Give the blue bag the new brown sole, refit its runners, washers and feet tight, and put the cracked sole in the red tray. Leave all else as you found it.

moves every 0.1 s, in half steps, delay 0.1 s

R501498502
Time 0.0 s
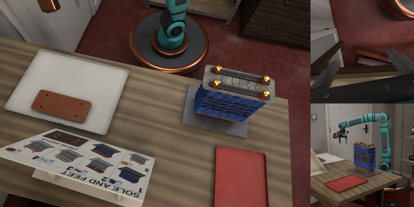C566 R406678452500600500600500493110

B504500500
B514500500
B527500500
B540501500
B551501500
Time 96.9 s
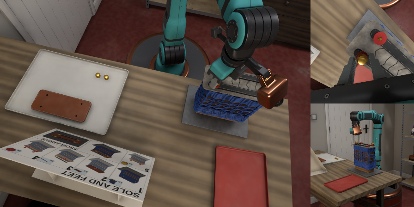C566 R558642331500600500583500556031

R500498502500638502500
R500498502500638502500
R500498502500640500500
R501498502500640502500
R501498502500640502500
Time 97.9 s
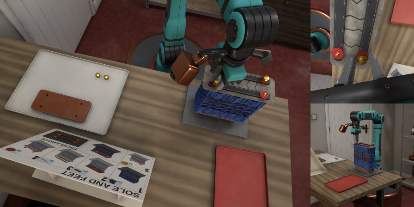C566 R558642331500600500507500400031

R500498502502640500500
R500498502502638500500
R500498502502632500500
R500498502500594500500
hold
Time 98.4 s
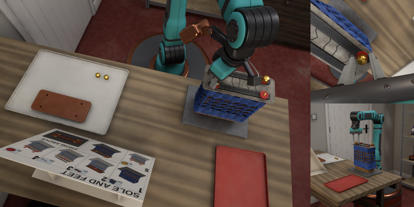C566 R558642331500600500418500443031

hold
hold
hold
R501498502500454500469
R501498502500406500500
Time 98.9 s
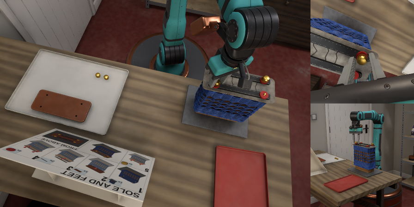C566 R558642331500600500407500462031

R500498502500372500500
R500498502500362500500
R500498502500360500500
R500498502500360500500
R500496502500360500500
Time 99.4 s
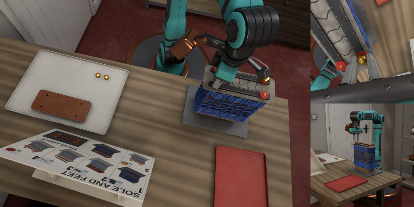C566 R558642331500600500457500410021

R500496502500360500500
R500496502500360500500
R500496502500360500500
R500496502500360500500
R500496502500360500500
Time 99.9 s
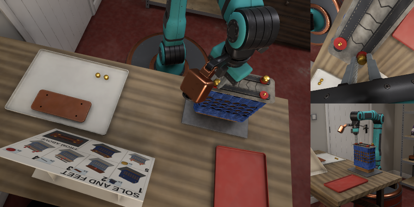C566 R558642331500600500565500424021

R500496502500360498500
R500496502500360498500
R500496502500360498500
R500496502500360500500
R500496502500360500500
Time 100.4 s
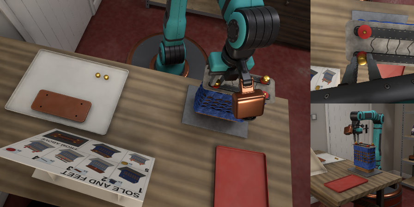C566 R558642331500600500598500518021

R500494502500360498500
R500494502500360498500
R500494502500360498500
R500494502500360500500
R500494502500362500500
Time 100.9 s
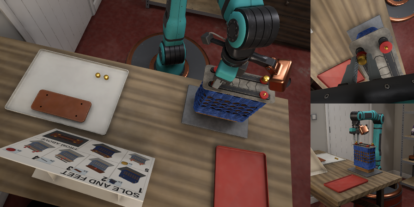C566 R558642331500600500533500594021

R500494502502362500500
R500494502502360500500
R500494502500360500500
R500494502500360500500
R500494502500360500500
